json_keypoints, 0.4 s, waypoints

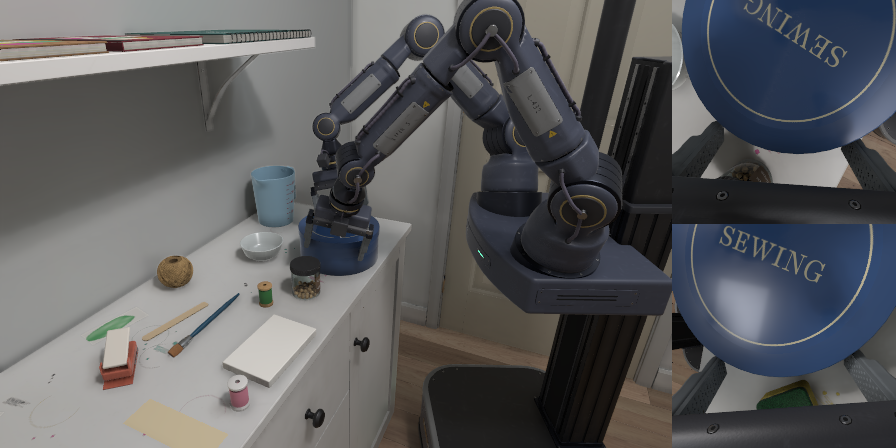R 493 -91 71, -19 29 -94, 97 -7 -22, 110. L 508 90 71, 19 -29 -94, -97 7 -22, 110. Camera 467 941 527, 4 -91 -42, -100 -4 -1
{"right": {"points": [515.7, -126.0, 183.7, 429.9, -86.2, 85.3, 556.4, -95.7, 57.0]}, "left": {"points": [484.7, 124.5, 184.1, 444.4, 94.8, 57.1, 570.9, 85.8, 85.6]}}

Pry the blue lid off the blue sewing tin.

{"right": {"points": [524.3, -110.3, 181.0, 433.1, -64.3, 90.6, 557.5, -72.8, 54.1]}, "left": {"points": [475.1, 108.1, 181.3, 442.8, 72.3, 53.6, 567.1, 63.3, 90.9]}}
